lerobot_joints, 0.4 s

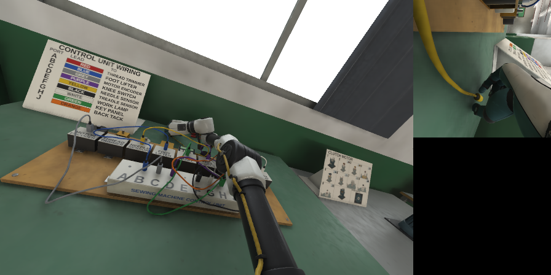R joints -46 135 37 52 55 21, 777 -545 12, 71 -26 -66, 35 94 0, 13, tips 15 27 124, 15 66 126, 7 44 74, -10 40 66, -21 39 60. Torso joints 54. Base. Head -52 10. Camera 269 -78 371, 48 -78 -41, -72 -61 33
{"j1.pos": -46.3, "j2.pos": 135.3, "j3.pos": 36.6, "j4.pos": 51.7, "j5.pos": 55.3, "j6.pos": 20.7, "grip.pos": 13, "thumb_x.pos": 14.7, "thumb_y.pos": 27.3, "thumb_z.pos": 124.5, "index_x.pos": 15.1, "index_y.pos": 65.9, "index_z.pos": 125.5, "middle_x.pos": 6.5, "middle_y.pos": 43.8, "middle_z.pos": 74.3, "ring_x.pos": -9.6, "ring_y.pos": 40.3, "ring_z.pos": 65.9, "little_x.pos": -21.1, "little_y.pos": 39.0, "little_z.pos": 59.6, "t1.pos": 53.8, "forward.pos": 0.0, "left.pos": 0.0, "turn_left.pos": 0.0, "pan.pos": -52.4, "tilt.pos": 9.7}

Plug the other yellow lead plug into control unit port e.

{"j1.pos": -46.0, "j2.pos": 135.2, "j3.pos": 37.3, "j4.pos": 51.8, "j5.pos": 55.0, "j6.pos": 20.3, "grip.pos": 5, "thumb_x.pos": 14.8, "thumb_y.pos": 33.3, "thumb_z.pos": 124.5, "index_x.pos": 15.1, "index_y.pos": 60.9, "index_z.pos": 125.5, "middle_x.pos": 6.5, "middle_y.pos": 43.8, "middle_z.pos": 74.3, "ring_x.pos": -9.8, "ring_y.pos": 40.4, "ring_z.pos": 65.4, "little_x.pos": -20.8, "little_y.pos": 38.8, "little_z.pos": 59.5, "t1.pos": 53.8, "forward.pos": 0.0, "left.pos": 0.0, "turn_left.pos": 0.0, "pan.pos": -52.3, "tilt.pos": 9.7}
